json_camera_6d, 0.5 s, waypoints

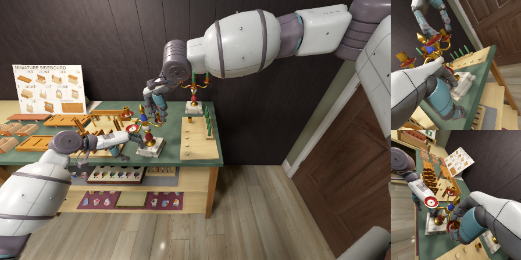R -150 -61 602, 1 77 64, -75 -42 51, 25, tips 22 35 154, 33 80 154, 9 81 155. L -295 102 696, 25 56 79, -69 68 -26, 61, tips 22 -17 153, 30 -98 154, 5 -99 154. Base. Head -24 40. Camera 562, 0 -77 -63
{"right": {"position": [-0.150, -0.061, 0.602], "rotation": [-0.659, 0.487, -0.574, -0.752, -0.416, 0.511], "gripper": 0.025, "thumb": [0.022, 0.035, 0.154], "index": [0.033, 0.080, 0.154], "middle": [0.009, 0.081, 0.155]}, "left": {"position": [-0.295, 0.102, 0.696], "rotation": [0.682, 0.475, -0.556, -0.685, 0.680, -0.260], "gripper": 0.061, "thumb": [0.022, -0.017, 0.153], "index": [0.030, -0.098, 0.154], "middle": [0.005, -0.099, 0.154]}, "base": [0.000, 0.000, 0.000], "head": [-0.422, 0.690]}

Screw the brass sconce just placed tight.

{"right": {"position": [-0.150, -0.062, 0.607], "rotation": [-0.067, 0.631, -0.773, -0.998, -0.040, 0.054], "gripper": 0.024, "thumb": [0.022, 0.036, 0.154], "index": [0.033, 0.080, 0.154], "middle": [0.009, 0.081, 0.155]}, "left": {"position": [-0.294, 0.115, 0.706], "rotation": [0.680, 0.462, -0.569, -0.693, 0.658, -0.295], "gripper": 0.058, "thumb": [0.022, -0.017, 0.153], "index": [0.030, -0.099, 0.154], "middle": [0.006, -0.092, 0.156]}, "base": [0.000, 0.000, 0.000], "head": [-0.422, 0.690]}
